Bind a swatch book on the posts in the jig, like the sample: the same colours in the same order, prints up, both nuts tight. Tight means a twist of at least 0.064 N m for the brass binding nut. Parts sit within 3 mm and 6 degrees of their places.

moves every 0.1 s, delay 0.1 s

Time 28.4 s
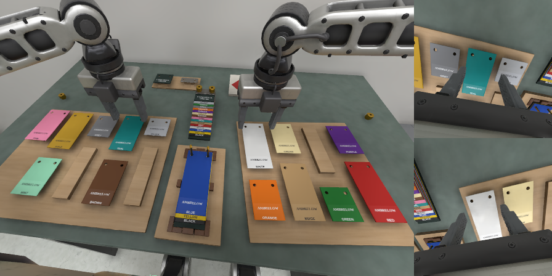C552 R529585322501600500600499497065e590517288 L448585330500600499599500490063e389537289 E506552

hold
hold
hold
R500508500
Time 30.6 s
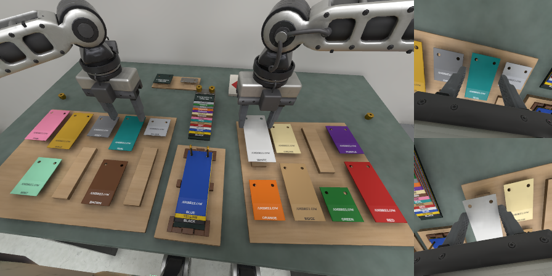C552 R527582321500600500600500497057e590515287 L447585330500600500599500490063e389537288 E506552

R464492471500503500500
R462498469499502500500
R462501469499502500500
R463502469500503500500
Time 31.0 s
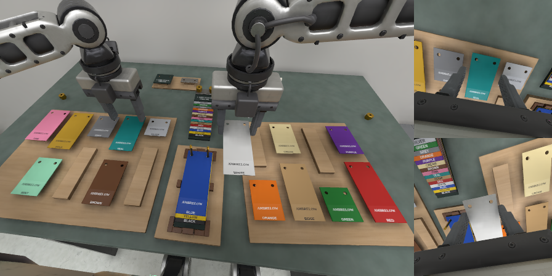C552 R512577309500600500600500494057e581511291 L447586330500600500599500490063e389537288 E506552

R464504470500503501500e468494507
R467505474500502501500
R476504481500502500500
R485502488
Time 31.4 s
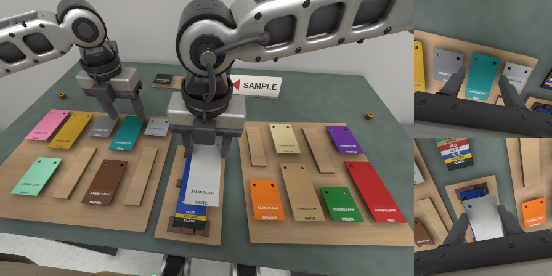C552 R496578296500600500599500490057e567508294 L447585330500600500599500490063e389537288 E506552

R493501495
hold
hold
R501500500
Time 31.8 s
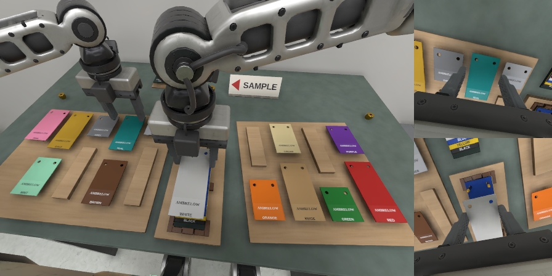C552 R492579293500600500599500489057e563508295 L447585330500600500599500490063e389537288 E506552

R501500501
R502500508
R502501515499500500500
R502501514
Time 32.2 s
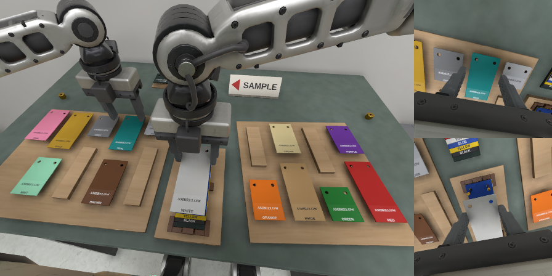C552 R493579295500600500599500489057e563508295 L447585330500600500599500490063e389537288 E506552

R502502510
R501503505
R500506501
R500511500
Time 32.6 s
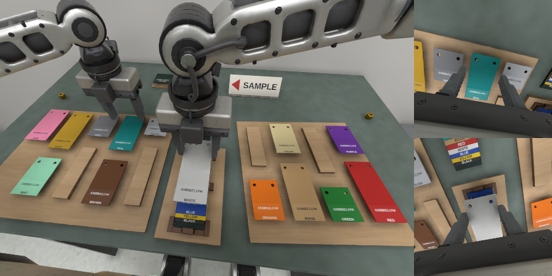C552 R493580299500600499599500489057e564510295 L447585330500600500599500490063e389537288 E506552

R500516500
R500520500
R500521500
R500514500
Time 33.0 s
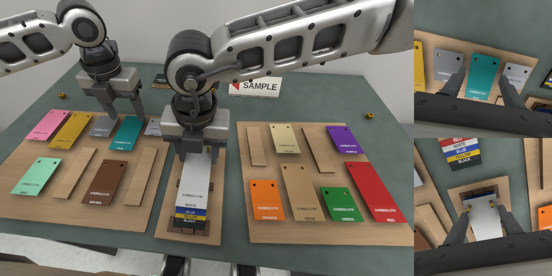C552 R494587299500600499599500489057e563513296 L447585330500600500599500490063e389537288 E506552

R500506500500500501510
R500501500500500500509
hold
R500500500
